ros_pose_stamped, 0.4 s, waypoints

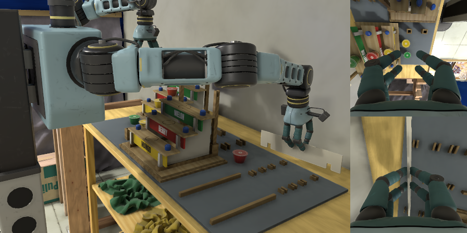R 654 -325 101, 20 -3 -98, -97 -13 -19, 0, tips 19 -6 130, 19 8 130, -19 8 130, -19 -6 130. L 402 209 299, 0 0 -100, -100 0 0, 29, tips 18 23 131, 19 -23 131, -19 -22 131, -19 22 131. Base. Camera -164 -862 477, 53 79 -31, 84 -55 3
right_pose: {position: {x: 0.6544, y: -0.3255, z: 0.1007}, orientation: {x: -0.746, y: 0.658, z: -0.086, w: 0.054}}
right_gripper: {position: 0.0000}
right_thumb: {thumb_x: 0.0185, thumb_y: -0.0056, thumb_z: 0.1303}
right_index: {index_x: 0.0186, index_y: 0.0076, index_z: 0.1304}
right_middle: {middle_x: -0.0186, middle_y: 0.0077, middle_z: 0.1301}
right_ring: {ring_x: -0.0186, ring_y: -0.0056, ring_z: 0.1302}
left_pose: {position: {x: 0.4023, y: 0.2087, z: 0.2992}, orientation: {x: 0.708, y: -0.706, z: -0.002, w: 0.001}}
left_gripper: {position: 0.0289}
left_thumb: {thumb_x: 0.0184, thumb_y: 0.0225, thumb_z: 0.1308}
left_index: {index_x: 0.0186, index_y: -0.0226, index_z: 0.1312}
left_middle: {middle_x: -0.0186, middle_y: -0.0223, middle_z: 0.1311}
left_ring: {ring_x: -0.0186, ring_y: 0.0222, ring_z: 0.1307}
base: {forward: 0.0000, left: 0.0000, turn_left: 0.000}

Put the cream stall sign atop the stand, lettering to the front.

right_pose: {position: {x: 0.6222, y: -0.2710, z: 0.1658}, orientation: {x: -0.902, y: 0.426, z: -0.068, w: 0.024}}
right_thumb: {thumb_x: 0.0184, thumb_y: 0.0194, thumb_z: 0.1142}
right_index: {index_x: 0.0186, index_y: -0.0276, index_z: 0.1048}
right_middle: {middle_x: -0.0186, middle_y: -0.0250, middle_z: 0.1062}
right_ring: {ring_x: -0.0186, ring_y: 0.0278, ring_z: 0.1044}
left_pose: {position: {x: 0.4019, y: 0.2089, z: 0.2993}, orientation: {x: 0.708, y: -0.706, z: 0.002, w: -0.001}}
left_gripper: {position: 0.0297}
left_thumb: {thumb_x: 0.0184, thumb_y: 0.0219, thumb_z: 0.1300}
left_index: {index_x: 0.0186, index_y: -0.0237, index_z: 0.1312}
left_middle: {middle_x: -0.0186, middle_y: -0.0222, middle_z: 0.1310}
left_ring: {ring_x: -0.0186, ring_y: 0.0217, ring_z: 0.1307}
base: {forward: -0.0004, left: -0.0007, turn_left: 0.000}
